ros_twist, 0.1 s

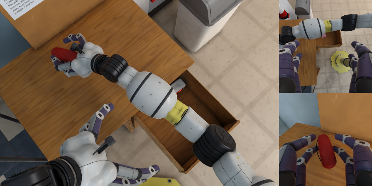R 890 461 331, 44 75 -50, 86 -51 0, 73, tips 29 -49 235, 29 49 234, -29 42 240, -29 -43 240. L 446 165 625, 34 -48 -81, -81 -58 1, 202, tips 29 117 235, 29 -117 234, -29 -117 234, -29 117 234. Camera 386 123 1396, 27 -1 -96, -2 -100 0

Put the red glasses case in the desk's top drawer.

right_twist: {linear: {x: -0.005, y: 0.000, z: 0.018}, angular: {x: 0.00, y: 0.00, z: 0.00}}
right_gripper: {position: 0.073}
right_thumb: {thumb_x: 0.000, thumb_y: 0.000, thumb_z: 0.000}
right_index: {index_x: 0.000, index_y: 0.000, index_z: 0.000}
right_middle: {middle_x: 0.000, middle_y: 0.000, middle_z: 0.000}
right_ring: {ring_x: 0.000, ring_y: 0.000, ring_z: 0.000}
left_twist: {linear: {x: 0.000, y: 0.000, z: 0.000}, angular: {x: 0.00, y: 0.00, z: 0.00}}
left_gripper: {position: 0.202}
left_thumb: {thumb_x: 0.000, thumb_y: 0.000, thumb_z: 0.000}
left_index: {index_x: 0.000, index_y: 0.000, index_z: 0.000}
left_middle: {middle_x: 0.000, middle_y: 0.000, middle_z: 0.000}
left_ring: {ring_x: 0.000, ring_y: 0.000, ring_z: 0.000}
